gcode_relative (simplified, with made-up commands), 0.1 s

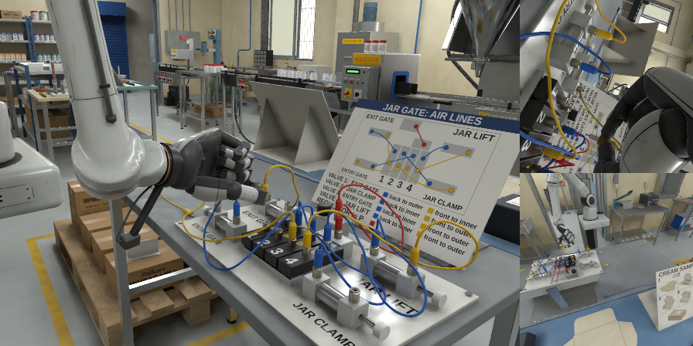R 459 -335 142, 81 -48 -33, 51 86 2, 0, tips 22 52 156, 26 78 159, 9 64 88, -15 61 79, -32 60 71. Base. Camera -2 -849 390, 63 72 -29, 76 -65 2

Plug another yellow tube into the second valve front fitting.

G4 P0
